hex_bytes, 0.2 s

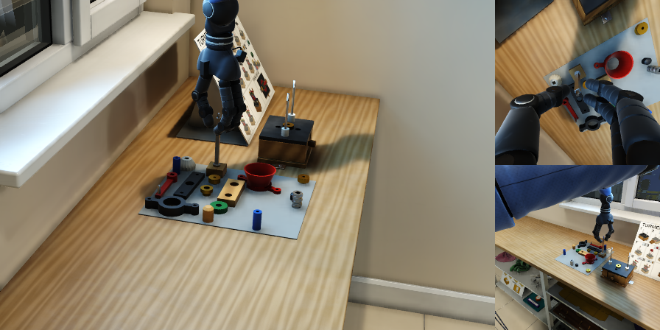R -33 677 1677, 0 100 0, 71 0 -71, 25, tips 0 -24 177, 15 23 178, -15 23 178. Base. Camera 814, 2 42 91, 100 -6 0

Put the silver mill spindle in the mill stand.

800800800800800800D918008278008007DF8008007DF800800800800
